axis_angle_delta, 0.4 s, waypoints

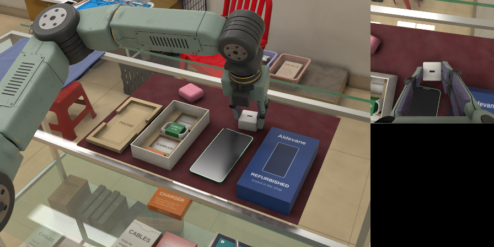R 712 -288 945, 35 5 -93, 13 -99 0, 41. Camera 29 -542 1498, 67 41 -62, 48 -87 -6

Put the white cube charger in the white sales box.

position: -0.1 0.3 1.3; rotation: -0.01 0.00 -1.00 0.8; gripper: 3.2
